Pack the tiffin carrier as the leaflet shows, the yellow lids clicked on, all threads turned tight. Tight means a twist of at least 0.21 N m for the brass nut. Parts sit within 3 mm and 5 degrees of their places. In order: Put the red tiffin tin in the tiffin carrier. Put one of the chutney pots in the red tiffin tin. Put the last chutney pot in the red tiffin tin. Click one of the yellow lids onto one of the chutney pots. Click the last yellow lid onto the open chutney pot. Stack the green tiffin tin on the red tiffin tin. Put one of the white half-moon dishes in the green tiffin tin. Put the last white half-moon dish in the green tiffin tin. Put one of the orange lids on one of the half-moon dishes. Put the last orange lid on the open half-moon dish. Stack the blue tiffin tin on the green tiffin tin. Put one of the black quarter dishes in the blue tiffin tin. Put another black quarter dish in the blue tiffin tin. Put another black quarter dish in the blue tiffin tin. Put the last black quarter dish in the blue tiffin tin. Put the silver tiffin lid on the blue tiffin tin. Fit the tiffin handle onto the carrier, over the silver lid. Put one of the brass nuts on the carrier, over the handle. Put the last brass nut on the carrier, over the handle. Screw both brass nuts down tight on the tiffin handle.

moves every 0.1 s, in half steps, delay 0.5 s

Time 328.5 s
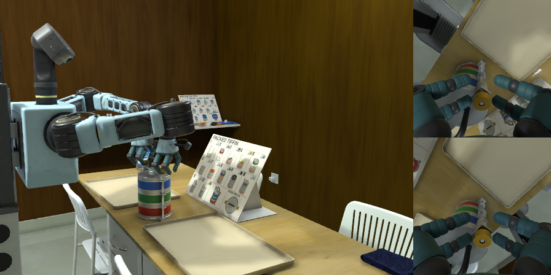C509 R467585577500600500475500403030t519477609i519523609m481524609r481477609e479526502 L438585613501600500525500597030t519523609i519477609m481477609r481523609e374523655

L500500500500508500500
R496500498500502500500t500505500i500495500m500495500 L500500500500508500500t500495500i500505500m500505500r500495500
R497500496500512500500t500499500i500499500m500499500r500500501 L499498502500514500500t500499499i500503498m500503498r500497498
R494500490500550500500t500504497i500493495m500492495r500507495 L502498505500550500500t500493495i500511492m500512492r500488492
R492500485500592500500t500510492i500484488m500483487r500517487 L505500512500592500500t500488490i500518484m500520483r500480483
R487500482502624501500t500516487i500478480m500477478r500524478 L511498514500624500500t500487489i500519483m500523479r500478480
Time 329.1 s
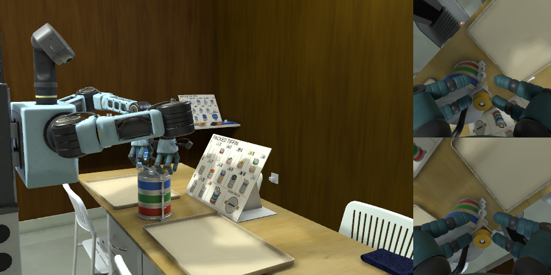C509 R467585577500600500479500402024t519480609i519520609m481521609r481480609e479526502 L438585613500600500522500598023t519520609i519480609m481480609r481520609e375523655

R482498482502638501500i500483485m500477478r500523478 L515498514500636500500t500493493i500509493m500520483r500480483e507508499
R479498485502644501500t500494504i500511509m500498502r500501502 L519498512500640500500t500507504i500487510m500502501r500498502e510508498
R477498488499644502500r500501502 L521498508501642498500t500507504e513506496
R475498492499644502500r500502502 L521498504501642498500e516508495
R477500497499636502500m500497500r500504500 L521500499501634498500m500504500r500496500e520506492
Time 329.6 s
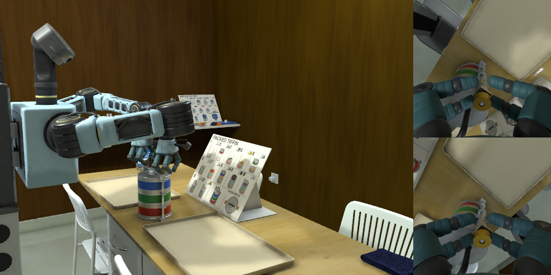C509 R466585576500600500442500419000t519490605i519505600m481518608r481482608e479525500 L439585615500600500560501580000t519510605i519496599m481482608r481518608e375524656

R482502500500600500500m500496499r500505499 L514500498500598500500m500505499e517504493
Rr500506499 Lr500495498e508504497
Rm500495498r500506498 Lm500506498
Rr500507497 Lm500506497r500494497
Rm500494498 Lm500507497
